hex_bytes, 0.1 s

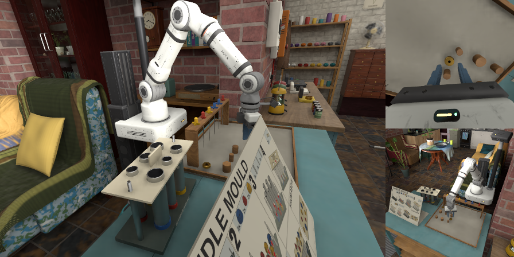R 204 345 681, 0 100 0, 9 0 -100, 39. Base. Camera 416, -2 39 92, 100 5 0

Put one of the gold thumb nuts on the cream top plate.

8027FD804800800800A45800800800
